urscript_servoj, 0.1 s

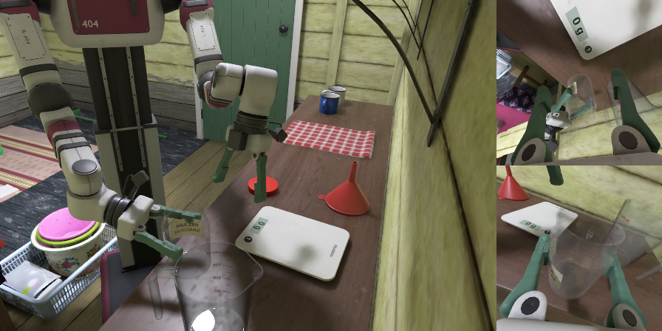R joints 32 -8 45 81 -41 84, 559 59 79, 54 80 -24, 83 -56 0, 88. L joints 34 5 84 20 -106 132, 522 185 141, 13 -24 -96, 89 46 0, 100. Torso joints 861. Camera 1075 -31 518, -81 34 -48, 38 92 2
servoj([0.5669, -0.1330, 0.7808, 1.4163, -0.7070, 1.4647]) # right
rq_move(30) # right
servoj([0.5914, 0.0819, 1.4654, 0.3502, -1.8499, 2.3084]) # left
rq_move(0) # left
set_torso([0.861])

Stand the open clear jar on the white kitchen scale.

servoj([0.5686, -0.1323, 0.7781, 1.4166, -0.7074, 1.4650]) # right
rq_move(69) # right
servoj([0.8220, 0.0190, 1.1809, 0.3375, -1.8791, 2.2812]) # left
